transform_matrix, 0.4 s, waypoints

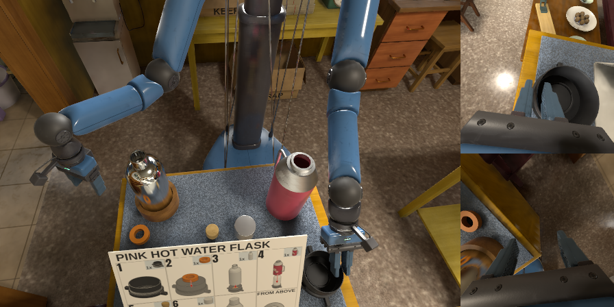R 467 -591 112, 9 -5 -100, -46 -89 0, 70. L 755 84 52, 64 1 -77, 2 -100 0, 20. Base. Camera 873 -241 797, -57 8 -82, 11 99 2
right matrix: 0.881 -0.464 0.089 0.467 -0.462 -0.886 -0.045 -0.591 0.100 -0.001 -0.995 0.112; gripper: 0.070
left matrix: 0.768 0.016 0.640 0.755 0.014 -1.000 0.008 0.084 0.640 0.003 -0.768 0.052; gripper: 0.020
base: 0.000 0.000 0.000

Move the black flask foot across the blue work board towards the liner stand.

left matrix: 0.768 0.007 0.641 0.754 0.008 -1.000 0.002 0.084 0.641 0.004 -0.768 0.053; gripper: 0.000
base: 0.000 0.000 -0.001
